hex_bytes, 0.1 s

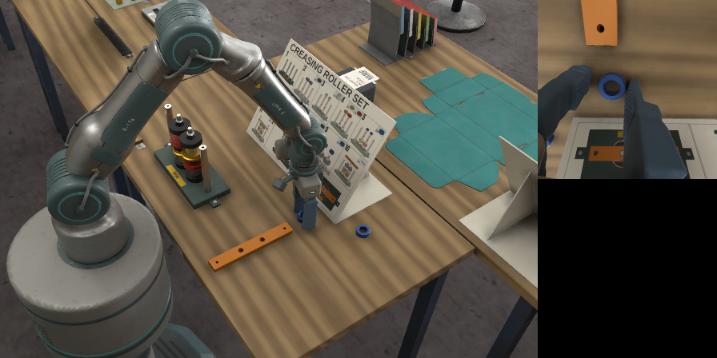R 79 1096 967, -1 100 0, -30 0 95, 46. Base. Camera 1111, 0 71 70, 100 0 0

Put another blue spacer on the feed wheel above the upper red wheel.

7FD7FE8088037F88007C7800800800
